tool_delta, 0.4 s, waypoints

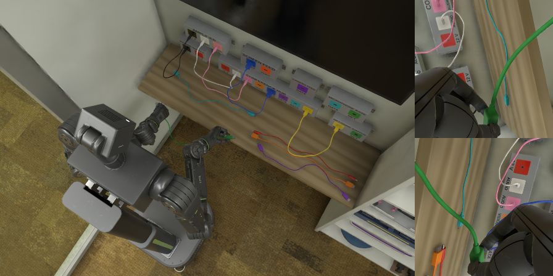R -23 1533 550, 82 58 0, 1 -1 100, 4, tips 13 28 105, 13 51 106, 5 38 55, -8 36 49, -18 35 44. L -330 1532 696, -35 57 74, -90 0 -43, 4, tips 13 -28 104, 13 -51 106, 5 -37 55, -8 -35 49, -18 -34 44. Base. Camera 2504, -7 94 34, 100 7 0

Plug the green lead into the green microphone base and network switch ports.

R501500498500500500496t501508498i501492498m500500500r500500500l501500499 L499502501500500500496t501492498i501508498m500500500r499499499l500500500 B509466482
